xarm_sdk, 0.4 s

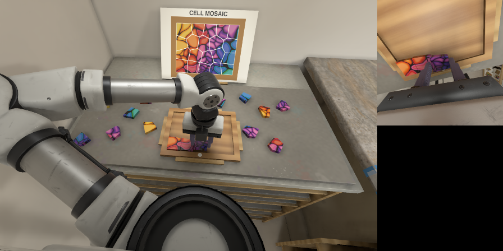R 539 -7 64, 0 0 -100, -7 -100 0, 44. Base. Head 5 53. Camera 244 7 547, 60 5 -80, 9 -100 0
arm.set_servo_cartesian([538.8, -7.5, 64.4, 179.8, 0.1, -4.2])
arm.set_gripper_position(337)
base.move(0.0, 0.0, 0.0)
head.move(5.2, 53.1)

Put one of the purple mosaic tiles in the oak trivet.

arm.set_servo_cartesian([539.0, -7.6, 57.6, 179.8, 0.1, -4.2])
arm.set_gripper_position(298)
base.move(-0.1, -0.1, 0.0)
head.move(5.1, 53.0)
